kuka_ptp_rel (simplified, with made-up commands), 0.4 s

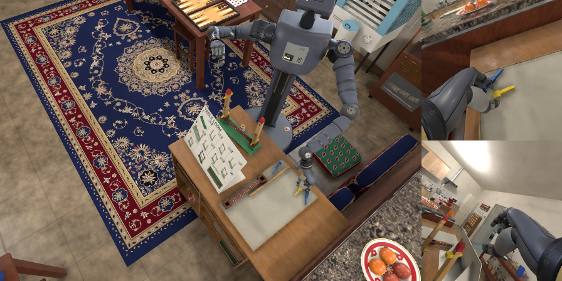R joints -44 29 71 138 -52 51 132, 318 -361 430, 71 41 -57, 50 29 82, 30, tips 15 16 124, 15 78 125, 6 44 74, -10 40 66, -22 39 60. L joints 66 28 -101 59 33 -59 133, 687 283 37, 31 -15 -94, -42 -91 0, 15, tips 15 -26 125, 15 -68 126, 7 -44 74, -10 -40 66, -22 -39 59. Torso joints 776. Base. Camera 1396 -78 1499, -48 -14 -87, -35 94 4

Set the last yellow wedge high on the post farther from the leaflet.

R: PTP_REL {A1 0.00, A2 0.14, A3 -0.14, A4 0.01, A5 -0.13, A6 -0.16, A7 0.07}
L: PTP_REL {A1 -1.51, A2 -1.46, A3 0.21, A4 -3.14, A5 -0.59, A6 1.74, A7 -0.01}
